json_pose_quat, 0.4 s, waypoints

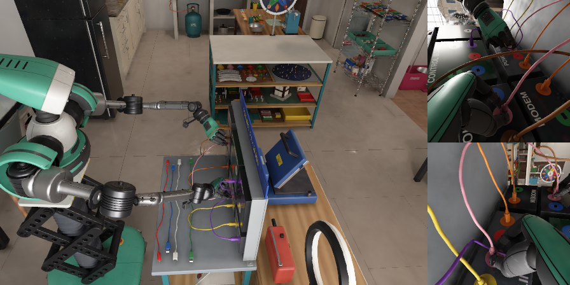R 692 -29 847, 74 1 -67, -2 100 0, 0, tips 15 36 125, 16 58 127, 6 45 63, -10 43 56, -22 42 51. L 691 199 967, 75 1 -66, -1 100 1, 1, tips 17 -35 124, 16 -57 126, 7 -45 62, -10 -43 56, -22 -42 51. Base. Camera 568 -888 1840, 5 78 -62, 100 -5 2
{"right": {"position": [0.692, -0.029, 0.847], "rotation": [0.408, -0.009, 0.913, 0.004], "gripper": 0.000, "thumb": [0.015, 0.036, 0.125], "index": [0.016, 0.058, 0.127], "middle": [0.006, 0.045, 0.063], "ring": [-0.010, 0.043, 0.056], "little": [-0.022, 0.042, 0.051]}, "left": {"position": [0.691, 0.199, 0.967], "rotation": [0.410, -0.004, 0.912, 0.006], "gripper": 0.001, "thumb": [0.017, -0.035, 0.124], "index": [0.016, -0.057, 0.126], "middle": [0.007, -0.045, 0.062], "ring": [-0.010, -0.043, 0.056], "little": [-0.022, -0.042, 0.051]}, "base": [0.000, 0.000, 0.000]}

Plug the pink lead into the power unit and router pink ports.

{"right": {"position": [0.688, -0.030, 0.849], "rotation": [0.409, -0.008, 0.913, 0.003], "gripper": 0.017, "thumb": [0.015, 0.024, 0.124], "index": [0.015, 0.070, 0.125], "middle": [0.006, 0.043, 0.072], "ring": [-0.010, 0.041, 0.062], "little": [-0.021, 0.039, 0.059]}, "left": {"position": [0.687, 0.199, 0.971], "rotation": [0.413, -0.009, 0.911, 0.008], "gripper": 0.005, "thumb": [0.017, -0.033, 0.124], "index": [0.016, -0.060, 0.126], "middle": [0.007, -0.045, 0.063], "ring": [-0.010, -0.043, 0.057], "little": [-0.021, -0.042, 0.051]}, "base": [-0.001, 0.000, 0.000]}
